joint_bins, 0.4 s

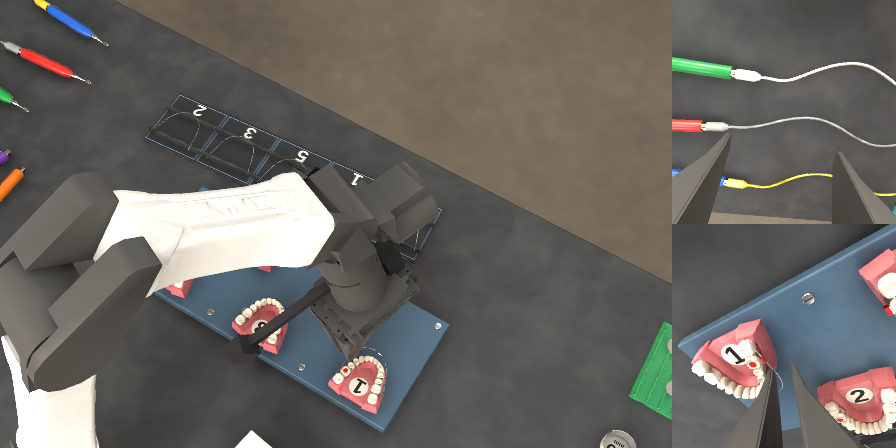R joints -17 12 110 45 98 -5, 366 -421 40, 18 -19 -96, 24 96 -15, 13. L joints 1 26 74 81 89 1, 399 293 113, -2 -1 -100, -1 100 -1, 75. Camera 19 -637 931, 44 31 -84, 62 -79 4

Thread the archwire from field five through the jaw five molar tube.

133 122 123 137 130 131 44 128 128 128 128 128 128 255
